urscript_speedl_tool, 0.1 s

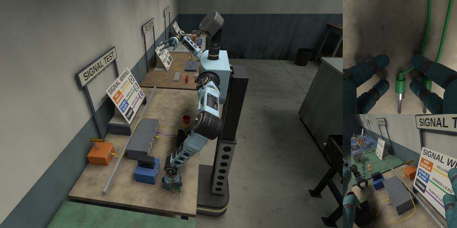R -47 430 1478, -52 16 -84, -81 21 55, 112, tips 19 -66 131, 19 66 131, -19 66 131, -19 -66 131. L -20 950 618, -2 99 14, 99 0 12, 25, tips 19 21 131, 19 -21 131, -19 -21 131, -19 21 131. Base. Camera 973, -1 59 81, 100 3 0

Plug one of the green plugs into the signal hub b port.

speedl(in_tool([0.000, 0.000, 0.000, 0.00, 0.00, 0.00]), a=5) # right
rq_move(0) # right
set_thumb([0.000, 0.000, 0.000]) # right
set_index([0.000, 0.000, 0.000]) # right
set_middle([0.000, 0.000, 0.000]) # right
set_ring([0.000, 0.000, 0.000]) # right
speedl(in_tool([-0.002, -0.003, 0.009, 0.00, 0.00, 0.00]), a=5) # left
rq_move(197) # left
set_thumb([0.000, 0.000, 0.000]) # left
set_index([0.000, 0.000, 0.000]) # left
set_middle([0.000, 0.000, 0.000]) # left
set_ring([0.000, 0.000, 0.000]) # left
set_base([0.000, 0.000, 0.00])
